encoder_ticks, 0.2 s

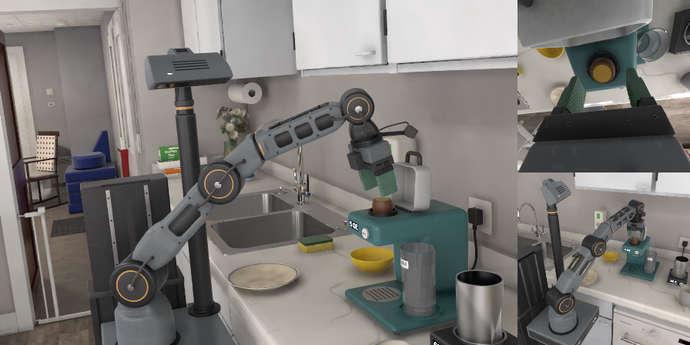R joints -66 38 33 6 96 -23, 273 527 280, 0 25 -97, 100 0 0, 66. Torso joints 500. Camera 1369 -76 550, -94 28 -18, 30 95 -7
1296,2477,2421,2115,3141,1792,66,500

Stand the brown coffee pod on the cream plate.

1290,2459,2492,2114,3088,1792,66,500
